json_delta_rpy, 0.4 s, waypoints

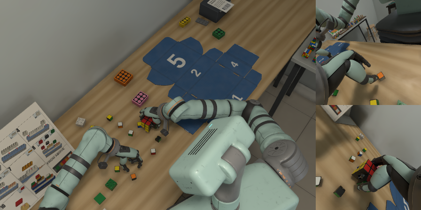R 519 -29 67, 4 4 -100, 88 46 5, 50, tips 12 8 104, 20 70 105, 6 71 105. L 388 115 59, -34 6 -94, 18 98 0, 18, tips 13 -18 104, 13 -61 105, 6 -36 62. Base. Camera -49 247 1185, 47 -26 -84, -49 -87 -1

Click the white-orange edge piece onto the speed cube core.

{"right": {"position": {"x": -9.3, "y": 12.1, "z": -6.0}, "rotation": {"roll": -1.7, "pitch": 2.5, "yaw": -5.4}, "grip": 0.43, "thumb": {"thumb_x": 4.9, "thumb_y": 45.0, "thumb_z": -15.0}, "index": {"index_x": -2.0, "index_y": -23.1, "index_z": -4.0}, "middle": {"middle_x": -0.9, "middle_y": -23.0, "middle_z": -7.0}}, "left": {"position": {"x": 0.2, "y": -0.6, "z": 0.1}, "thumb": {"thumb_x": -0.1, "thumb_y": -0.1, "thumb_z": 0.0}, "index": {"index_x": -0.1, "index_y": 0.1, "index_z": 0.0}, "middle": {"middle_x": 0.0, "middle_y": -0.1, "middle_z": 0.2}}, "base": {"forward": 0.0, "left": -0.1, "turn_left": 0.0}}
